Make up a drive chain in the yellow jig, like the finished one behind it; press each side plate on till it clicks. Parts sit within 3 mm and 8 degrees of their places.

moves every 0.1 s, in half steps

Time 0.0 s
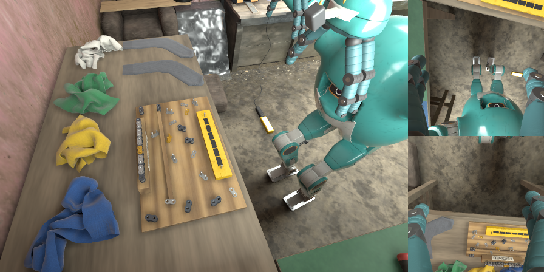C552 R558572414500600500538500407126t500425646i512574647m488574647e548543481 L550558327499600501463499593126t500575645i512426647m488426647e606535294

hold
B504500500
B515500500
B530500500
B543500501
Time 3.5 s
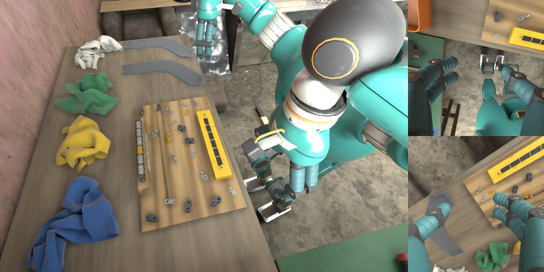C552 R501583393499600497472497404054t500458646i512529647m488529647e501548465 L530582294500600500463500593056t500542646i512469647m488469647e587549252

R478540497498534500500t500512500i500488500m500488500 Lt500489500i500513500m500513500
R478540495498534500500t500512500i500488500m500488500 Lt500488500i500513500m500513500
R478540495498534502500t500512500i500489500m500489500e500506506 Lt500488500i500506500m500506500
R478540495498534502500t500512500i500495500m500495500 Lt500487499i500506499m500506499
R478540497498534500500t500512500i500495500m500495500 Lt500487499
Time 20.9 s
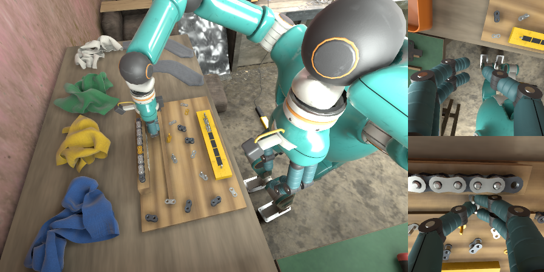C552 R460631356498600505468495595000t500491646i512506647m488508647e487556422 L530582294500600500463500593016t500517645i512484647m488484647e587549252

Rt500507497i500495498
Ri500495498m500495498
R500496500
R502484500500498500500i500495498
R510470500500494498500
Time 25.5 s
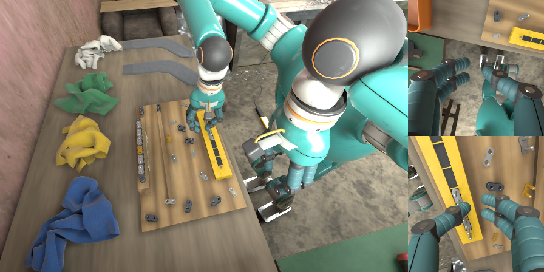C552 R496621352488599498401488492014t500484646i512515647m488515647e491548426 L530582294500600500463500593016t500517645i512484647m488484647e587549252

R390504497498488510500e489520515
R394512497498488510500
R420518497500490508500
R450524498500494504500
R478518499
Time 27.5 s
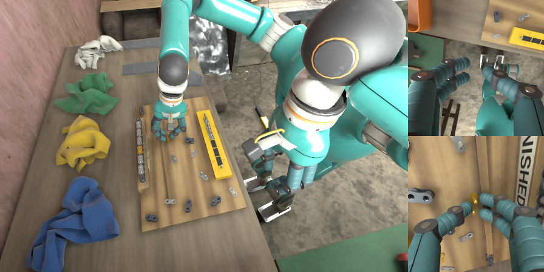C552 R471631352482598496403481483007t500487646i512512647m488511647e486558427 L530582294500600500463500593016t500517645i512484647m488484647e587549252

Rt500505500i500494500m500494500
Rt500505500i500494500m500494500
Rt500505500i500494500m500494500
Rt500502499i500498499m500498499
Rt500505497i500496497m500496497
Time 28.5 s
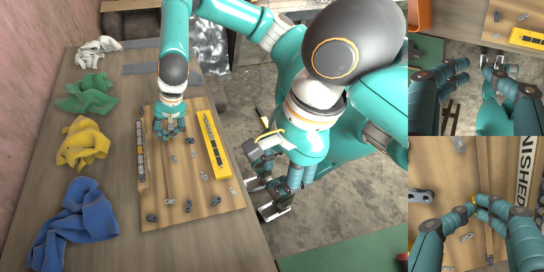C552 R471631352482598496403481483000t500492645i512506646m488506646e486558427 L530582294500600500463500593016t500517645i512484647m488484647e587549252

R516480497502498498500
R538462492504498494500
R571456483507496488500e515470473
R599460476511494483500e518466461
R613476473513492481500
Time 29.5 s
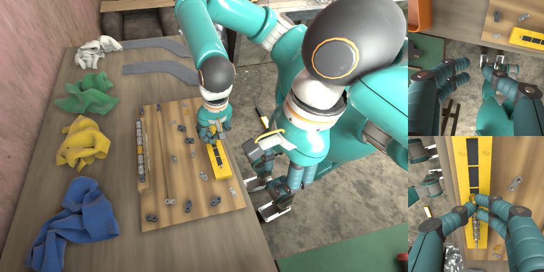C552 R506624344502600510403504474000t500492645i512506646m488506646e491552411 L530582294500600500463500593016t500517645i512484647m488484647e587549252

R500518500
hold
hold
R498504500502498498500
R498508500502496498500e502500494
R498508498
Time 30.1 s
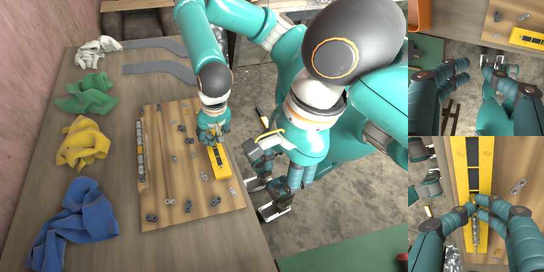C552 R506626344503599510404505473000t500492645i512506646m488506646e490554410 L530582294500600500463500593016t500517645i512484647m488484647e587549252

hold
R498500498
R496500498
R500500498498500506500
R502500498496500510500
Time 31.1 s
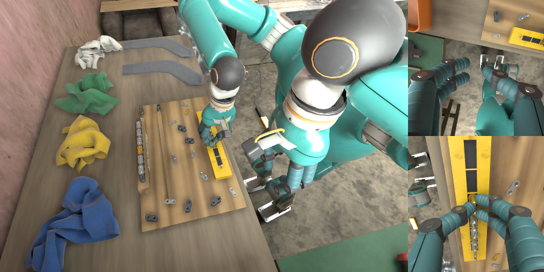C552 R507627344490599497404489473000t500491645i512507647m488506647e491550415 L530582294500600500463500593016t500517645i512484647m488484647e587549252

Rt500497500i500504500m500504500
Rt500496500i500505500m500505500
Rt500494500i500506500m500506500
hold
Rt500497500
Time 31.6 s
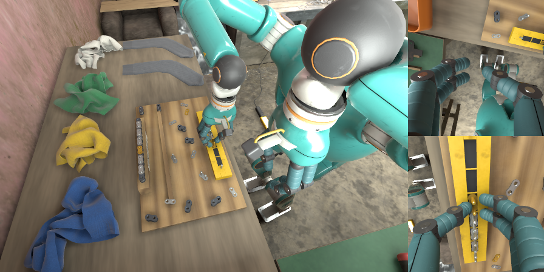C552 R507627344489599496404488473009t500486645i512512647m488512646e491550415 L530582294500600500463500593016t500517645i512484647m488484647e587549252

R500498500
R500484500i500501500
R498470500
R484468495500498500500
R465476485500496498500
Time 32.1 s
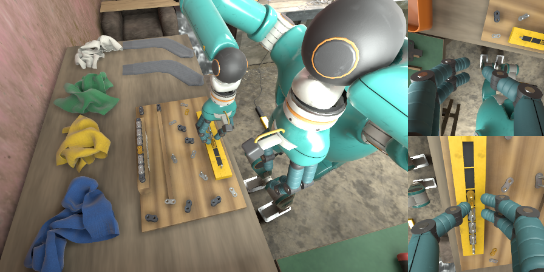C552 R506623344489599496404488473013t500484645i512514647m488514647e491549416 L530582294500600500463500593016t500517645i512484647m488484647e587549252

R437488473502494496500t500503499i500497499m500497499e496510492
R412498462502490494500t500502500i500498500m500498500e491524480
R400504458502488494500t500503499i500498499m500498499e489534470
R404512460502490494500t500505498i500496499m500496499e490538464
R429520469502492498500t500501500i500499500m500499500e495532468
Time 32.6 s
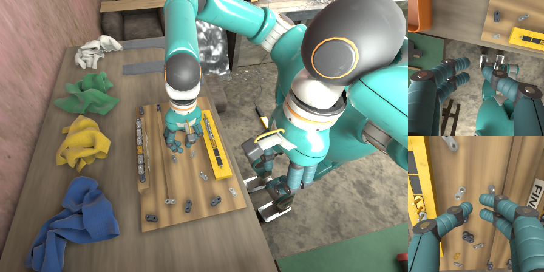C552 R483622335495600498406494465007t500487644i512512646m488512646e489556410 L530582294500600500463500593016t500517645i512484647m488484647e587549252

R457524482500494500500t500503499i500498499m500498499e495524478
R480516491t500497502i500502501m500502501
hold
hold
hold
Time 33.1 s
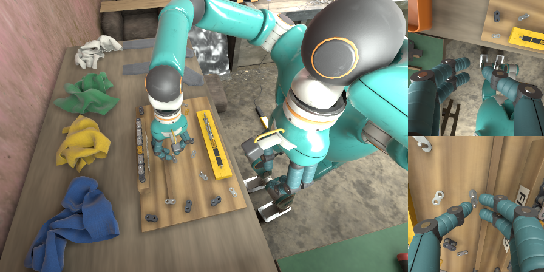C552 R477626332495600498407495463008t500486646i512512646m488512646e489559407 L530582294500600500463500593016t500517645i512484647m488484647e587549252

hold
hold
R500510500
R500520500
R500524500
R500518500
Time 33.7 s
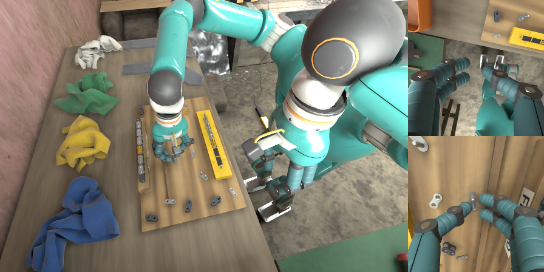C552 R477629332495600497407494463009t500486646i512512646m488512646e488561407 L530582294500600500463500593016t500517645i512484647m488484647e587549252

R500512500
hold
R500502500
Rt500505500i500496500m500496500
Ri500495500
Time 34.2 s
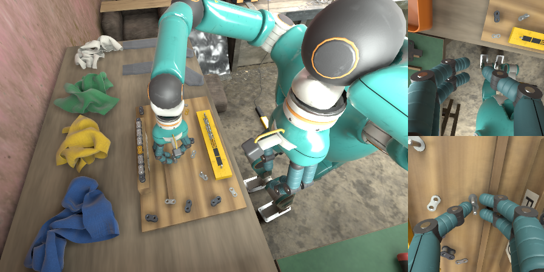C552 R477630332495600497407494463008t500487646i512512647m488512646e488562407 L530582294500600500463500593016t500517645i512484647m488484647e587549252

Rt500506500m500495500
Rt500506500i500495500m500495500
Ri500495500m500495500
Rt500503498i500498499m500498499
Rt500506496i500496497m500496497
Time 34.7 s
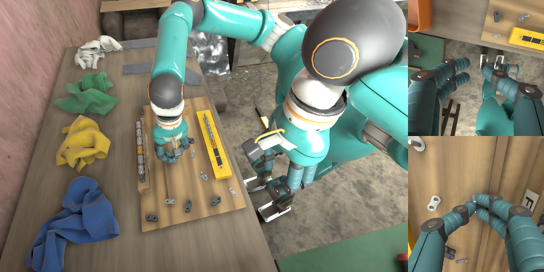C552 R477630332495600497407494463000t500492647i512507647m488507647e488562407 L530582294500600500463500593016t500517645i512484647m488484647e587549252

Ri500496497
Rt500508497i500494498m500495498
hold
hold
R516482501502502498500t500506497m500494498
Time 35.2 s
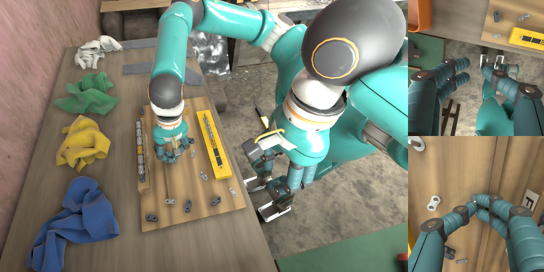C552 R477630332495600497407494463000t500493646i512507647m488507646e488562407 L530582294500600500463500593016t500517645i512484647m488484647e587549252

R536466504504504496500
R566466507508506494500e514470493
R593474512514508491500e517470485
R605486513516510489500e517476481
R601496512514510489500e513486481
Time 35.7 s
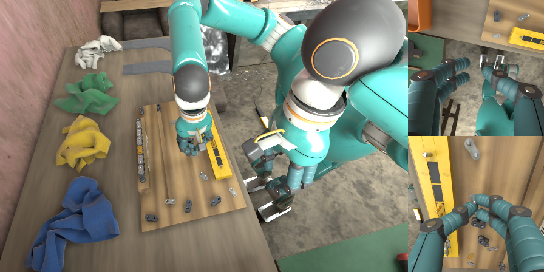C552 R496623335501600506405503468000t500493645i512507647m488507646e491555405 L530582294500600500463500593016t500517645i512484647m488484647e587549252

R576508509510508492500e509494482
R546514506506506494500
R520510503
R506504502
hold
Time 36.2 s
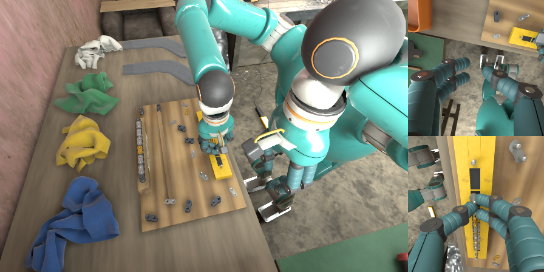C552 R508625336506599511404509473000t500493645i512507647m488507646e492554403 L530582294500600500463500593016t500517645i512484647m488484647e587549252

hold
R498506498
R498508498502498498500
R500508500
R500504500500500500500
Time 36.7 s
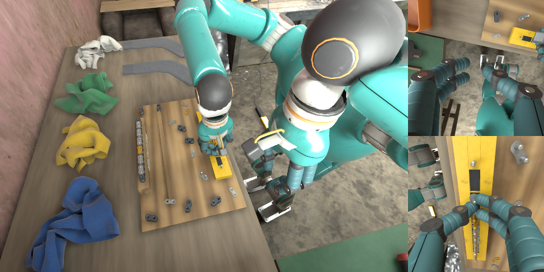C552 R508627336507599512404510472000t500493645i512507647m488507646e492555402 L530582294500600500463500593016t500517645i512484647m488484647e587549252

R498502500
R496500498500500502500
R498500496498500506500
R502500498496500510500
R504502502491500512500
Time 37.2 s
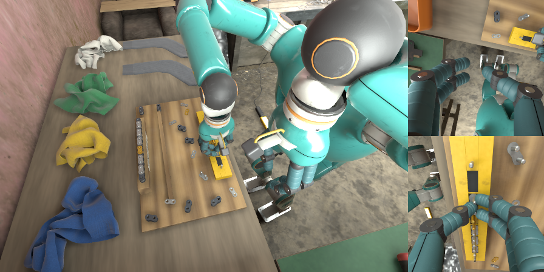C552 R508627336501600509404504472000t500493645i512507647m488506646e493554402 L530582294500600500463500593016t500517645i512484647m488484647e587549252

R504502504483500513500t500505498i500496498m500497499
R504502506483500513500t500502500i500499500m500499500
R504502504486500511500t500499500i500501500m500501500
R502502502492500506500t500498500i500502500m500502500
Rt500497500i500504500m500504500
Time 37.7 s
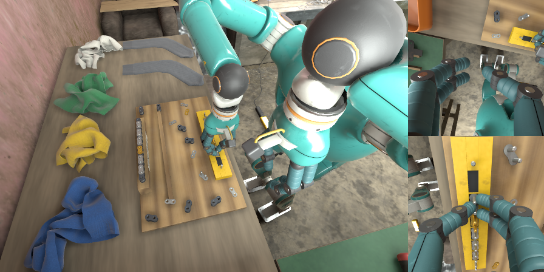C552 R509627336492600497404492472000t500491646i512508647m488508647e492551407 L530582294500600500463500593016t500517645i512484647m488484647e587549252

Rt500496500i500505500m500505500
Rt500493500i500506500m500506500
hold
Rt500496500
R500498500t500499500
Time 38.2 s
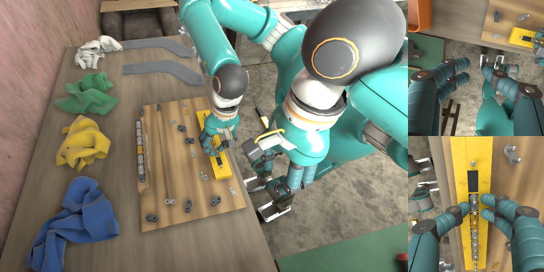C552 R509627336493600497404492472012t500484646i512514647m488514647e492551408 L530582294500600500463500593016t500517645i512484647m488484647e587549252

R500482498500498500500
R496466492500492500500t500501500i500499500
R487464473500474500500t500505498i500496499m500497499e508492490
R476474453500456498500t500501500i500499500m500499500e505508472
R467494433502440498500t500504499i500497499m500497499e502528454
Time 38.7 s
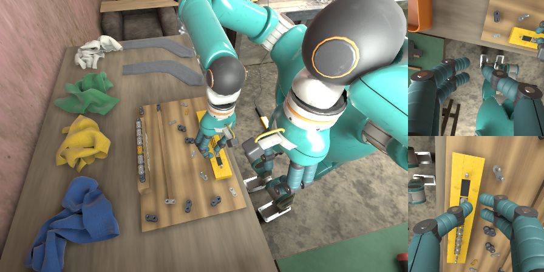C552 R506620331494600496411493455009t500487645i512512646m488513646e493551405 L530582294500600500463500593016t500517645i512484647m488484647e587549252

R461514428502434498500t500499500i500501500m500500501e501542442
R469526441502446498500i500501500e502540452
R480528463500464500500t500499501i500501501
R491518482498482500500
hold
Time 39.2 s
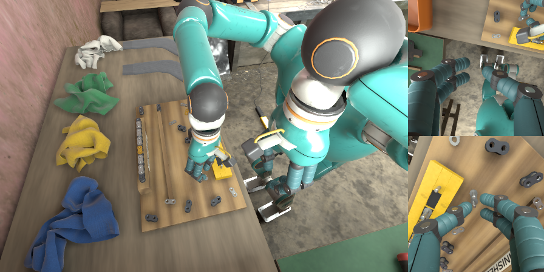C552 R499625318497600495436495423010t500486646i512513647m488513647e494560394 L530582294500600500463500593016t500517645i512484647m488484647e587549252

Ri500499500
hold
R500502500
R500512500
R500522500
R500524500
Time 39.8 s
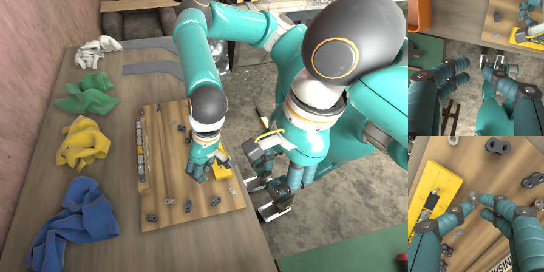C552 R499628318497600495436494423009t500486646i512513647m488513647e493561394 L530582294500600500463500593016t500517645i512484647m488484647e587549252

R500520500t500505500i500495500m500495500
R500512500t500506500i500494500m500494500
R500506500t500506500i500494500m500494500
Ri500497499m500496499
Rt500504498i500497498m500496498
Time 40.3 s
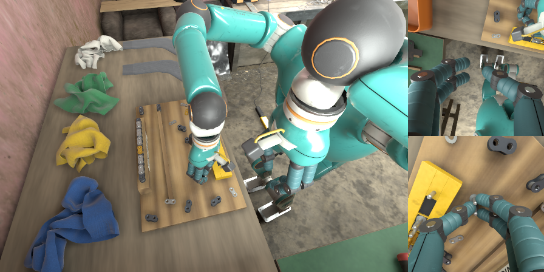C552 R499631318497600495436494423000t500491646i512508647m488508647e493562394 L530582294500600500463500593016t500517645i512484647m488484647e587549252

Rt500507496i500495497m500495497
hold
Rm500496499
Rt500504498i500496499m500497499
R500496500502502500500
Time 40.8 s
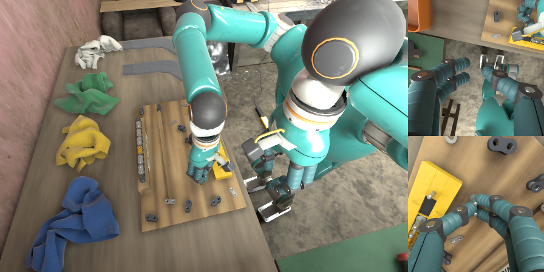C552 R499631318497600495436494423000t500493645i512507646m488507646e493562394 L530582294500600500463500593016t500517645i512484647m488484647e587549252

R508482508504512500500
R521464517508526498500
R533456533514548495500e516460501
R544460542520564493500
R540480538518558493500
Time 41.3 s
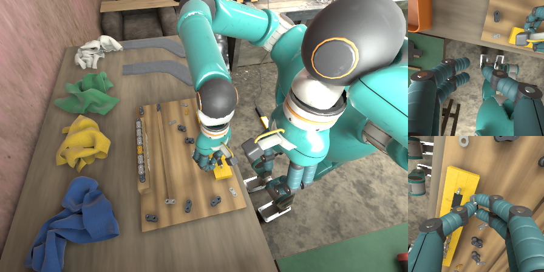C552 R506622324500600506414503448000t500492645i512507647m488507646e496555394 L530582294500600500463500593016t500517645i512484647m488484647e587549252

R529502529512542493500
R515520517506524496500
R504526506504508498500
R500518500
hold
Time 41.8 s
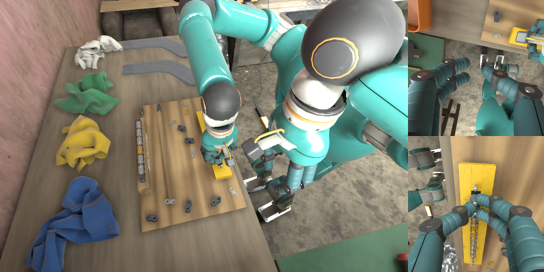C552 R510626329505599512406509467000t500492645i512507647m488507646e495556395 L530582294500600500463500593016t500517645i512484647m488484647e587549252

hold
hold
R500504498498502500500
R500508498498502502500
R500506500
hold
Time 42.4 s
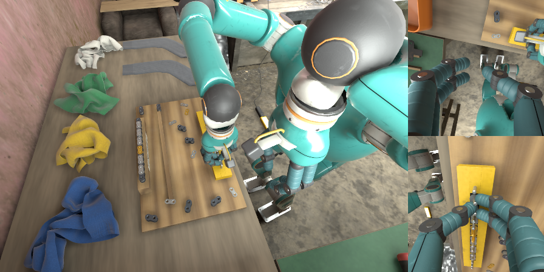C552 R510627328505599511406508468000t500492645i512507647m488507646e495556395 L530582294500600500463500593016t500517645i512484647m488484647e587549252

R498502500
R496502498
R498500498498500506500
R502500498496500510500
R504500500489500513500e505478512
